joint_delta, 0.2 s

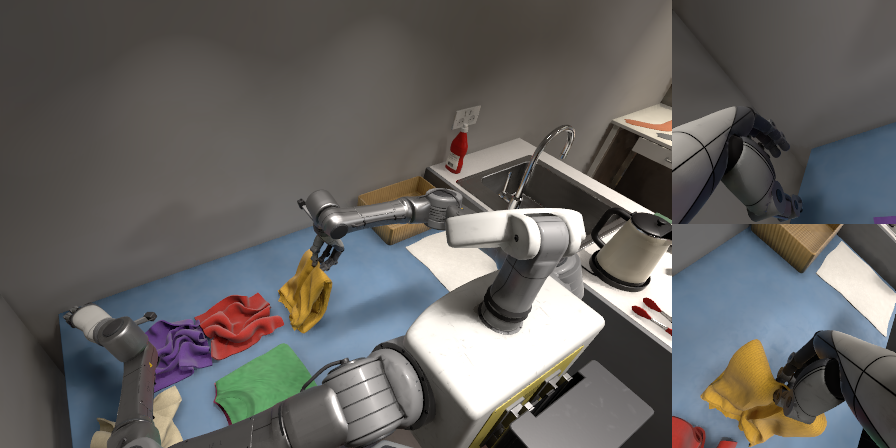R joints 69 26 -65 101 73 -104 172, 602 21 187, -1 49 -87, 2 -87 -49, 0, tips 18 48 131, 24 63 136, 6 61 134, -11 57 131. L joints 21 63 -35 79 -2 -38 84, 716 631 143, 41 23 -88, -78 -41 -47, 59, tips 12 -13 134, 25 -89 136, 7 -88 135, -11 -90 131. Torso joints 795. Base. Camera -120 446 1081, 63 -42 -66, -52 -85 5

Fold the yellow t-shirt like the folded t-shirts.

R521490515494521502490500t502523489i497480492m500492496r500500500 L500500500500499500500501t500500500i500500500m500500500r500500500 T501 B500500500
